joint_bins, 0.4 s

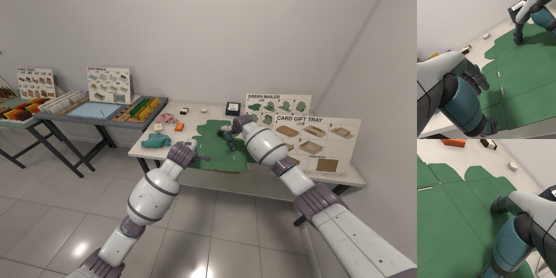R joints 71 19 -43 72 39 -63 6, 893 -61 793, -1 0 -100, 89 45 -1, 119, tips 14 -18 149, 33 155 141, 8 161 147. L joints 40 18 -25 118 -4 -82 36, 705 125 849, 22 1 -98, -97 -12 -22, 62, tips 21 -17 153, 30 -99 155, 6 -100 154. Torso joints 466. Base. Head 4 42. Camera 203 6 1433, 74 5 -67, 7 -100 0

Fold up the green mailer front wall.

128 128 128 128 128 128 128 255 128 128 128 128 128 128 128 128 128 108 139 111 139 111 191 127 133 128 128 128 128 128 128 128 128 128 127 128 128 128 128 128
